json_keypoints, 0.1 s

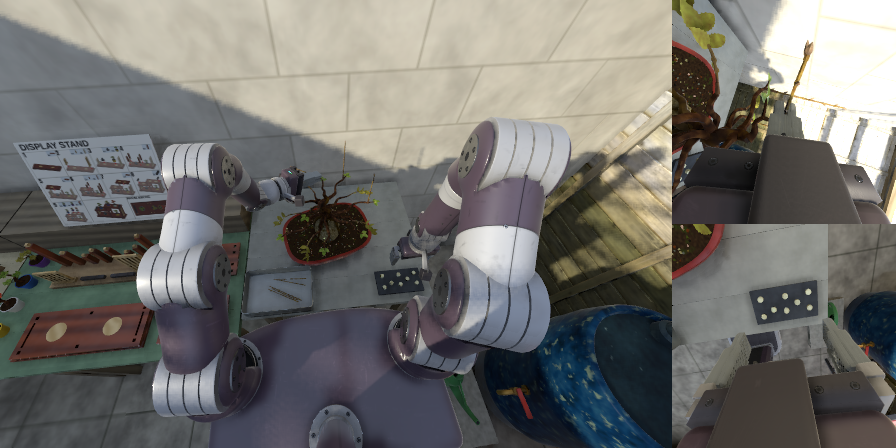R 301 -284 209, 13 -5 -99, -1 -100 5, 94. L 585 -35 309, 51 -81 -28, 14 -25 96, 2. Base. Camera 9 -15 889, 55 -8 -83, -15 -99 0
{"right": {"points": [286.0, -278.5, 328.0, 302.0, -227.5, 206.3, 300.5, -341.4, 211.9]}, "left": {"points": [523.7, 62.6, 343.1, 586.9, -37.3, 319.5, 583.8, -31.7, 298.2]}, "base": [0.0, 0.0, 0.000]}

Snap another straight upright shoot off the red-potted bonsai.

{"right": {"points": [287.0, -277.3, 328.2, 302.8, -226.6, 206.5, 301.2, -340.5, 212.2]}, "left": {"points": [544.9, 74.0, 339.4, 594.4, -32.7, 313.2, 590.5, -27.8, 294.0]}, "base": [0.0, -0.1, 0.000]}
